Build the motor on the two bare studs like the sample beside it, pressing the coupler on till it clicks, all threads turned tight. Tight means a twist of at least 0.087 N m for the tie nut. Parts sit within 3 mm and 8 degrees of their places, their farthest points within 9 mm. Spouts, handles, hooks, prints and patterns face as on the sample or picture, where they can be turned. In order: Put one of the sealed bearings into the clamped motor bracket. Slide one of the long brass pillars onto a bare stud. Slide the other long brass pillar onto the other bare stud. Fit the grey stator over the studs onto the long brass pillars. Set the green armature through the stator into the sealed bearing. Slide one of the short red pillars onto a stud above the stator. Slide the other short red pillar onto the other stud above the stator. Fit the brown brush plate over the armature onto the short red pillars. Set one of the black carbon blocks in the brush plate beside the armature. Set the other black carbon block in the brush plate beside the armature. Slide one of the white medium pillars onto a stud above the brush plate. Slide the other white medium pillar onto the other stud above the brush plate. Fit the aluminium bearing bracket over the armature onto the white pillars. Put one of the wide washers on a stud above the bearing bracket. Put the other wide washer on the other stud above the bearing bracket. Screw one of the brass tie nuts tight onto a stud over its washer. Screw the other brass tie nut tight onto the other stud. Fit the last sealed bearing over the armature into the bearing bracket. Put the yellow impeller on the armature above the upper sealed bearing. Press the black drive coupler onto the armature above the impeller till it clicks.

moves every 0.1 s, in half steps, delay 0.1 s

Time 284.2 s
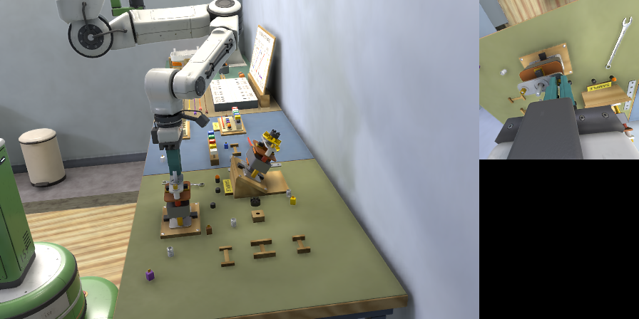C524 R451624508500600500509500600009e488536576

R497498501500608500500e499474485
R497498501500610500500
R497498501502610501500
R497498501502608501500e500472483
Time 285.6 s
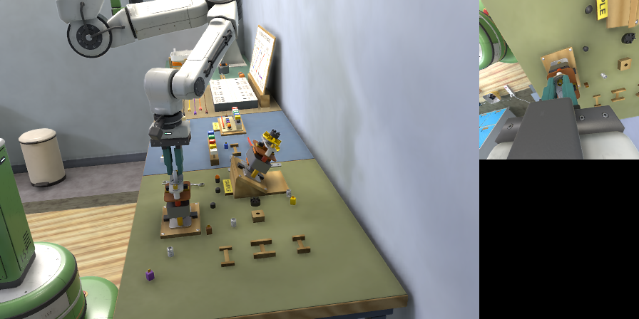C524 R451624508500600500600500499016e488527571

R500500500498410499500e499516508
R500500500500392500500
R500498500500392500500
R500500500500392500500e500522511
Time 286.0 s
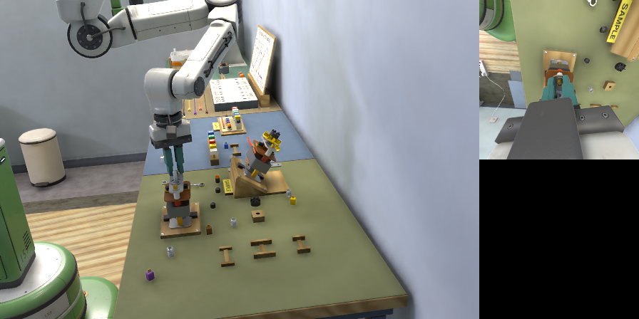C524 R451624508500600500587500549016e488530573

R500500500500392500500
R501500498500392500500
R500498500500392500500e500522513
R500500500500392500500
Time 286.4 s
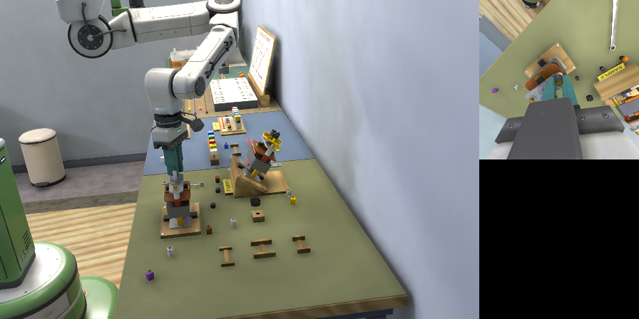C524 R451624508500600500525500597016e488535576

R500500500501392498500
R500500500500392500500e498524510
R500498500500392500500
R498498499500392500500
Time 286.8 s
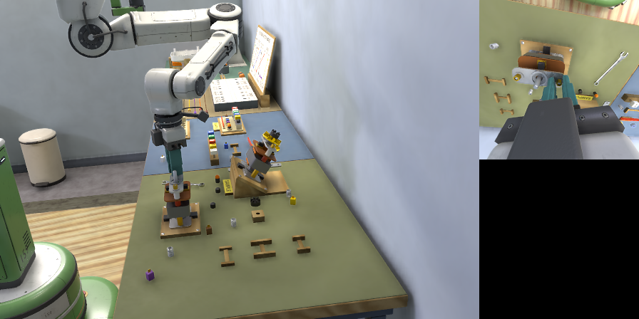C524 R451624508500600500448500585016e487541578

R498500499500392500500
R499500502500392500500e495530513
R500500500500392500500
R500500500500392500500
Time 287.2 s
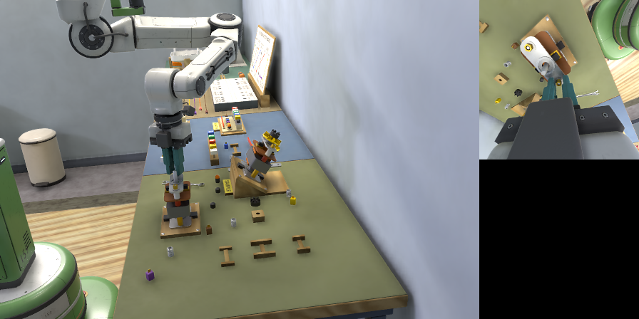C524 R451624508500600500402500521016e486548581

R500500500500390500500e493534508
R500500500501390498500
R500500500500392500500
R500500500500392500500e491536507
